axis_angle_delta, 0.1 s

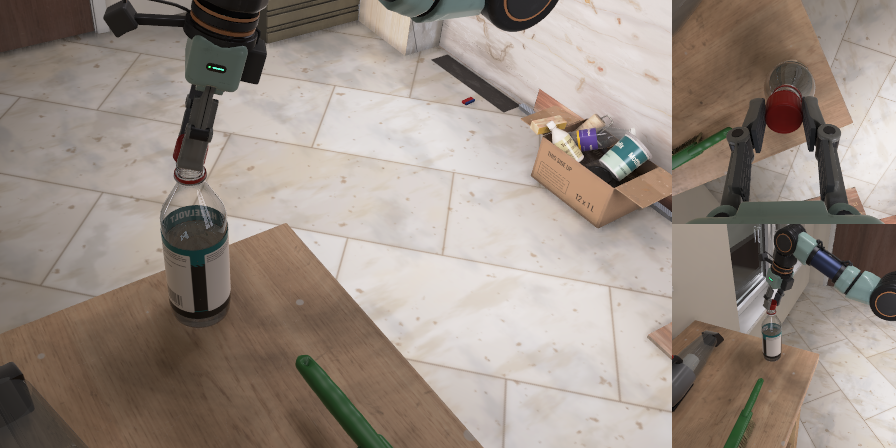R 561 -97 258, 27 -5 -96, -43 -90 -7, 33. Camera 823 510 750, -45 -59 -67, -83 55 7

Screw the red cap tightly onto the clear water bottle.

position: 0.1 -0.1 -0.4; rotation: 0.19 0.98 0.00 4.1; gripper: 2.4
